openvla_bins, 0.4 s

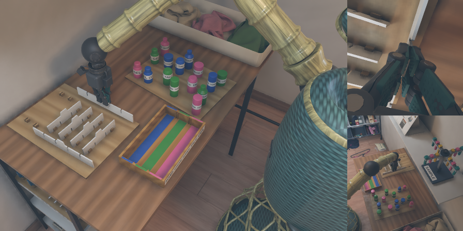R -275 -65 1194, -4 67 74, 53 -61 59, 3. Camera 1726, 3 -67 -74

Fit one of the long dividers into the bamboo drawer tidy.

154 123 95 129 101 99 0
